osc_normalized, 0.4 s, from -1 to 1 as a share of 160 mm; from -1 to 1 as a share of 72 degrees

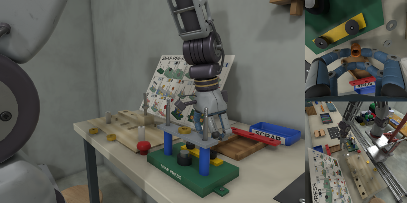R 786 39 860, 14 -6 -99, 39 92 0, 18, tips 19 -17 131, 18 17 130, -18 5 130, -18 -5 130. Camera 325 -316 1104, 57 79 -22, 81 -59 -2

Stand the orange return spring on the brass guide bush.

[-0.194, -0.055, 0.412, 0.002, -0.001, -0.291, 0.94, 0.000, 0.000, 0.000, 0.000, 0.000, 0.000, 0.000, 0.000, 0.000, 0.000, 0.000, 0.000]
